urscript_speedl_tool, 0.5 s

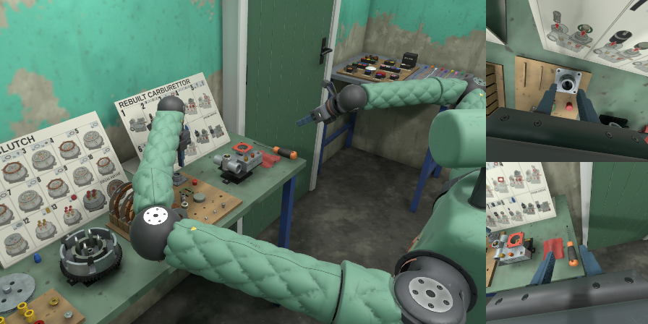R 235 610 1308, -62 62 49, 62 0 78, 48. L -213 716 1150, 0 100 0, 62 0 79, 38. Base. Camera 1626, 1 52 86, 100 -2 0

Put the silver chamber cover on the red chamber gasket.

speedl(in_tool([0.000, 0.000, 0.000, 0.00, 0.00, 0.00]), a=5) # right
rq_move(144) # right
speedl(in_tool([0.002, 0.000, 0.044, 0.00, 0.00, 0.00]), a=5) # left
rq_move(166) # left
set_base([0.000, 0.000, 0.000])
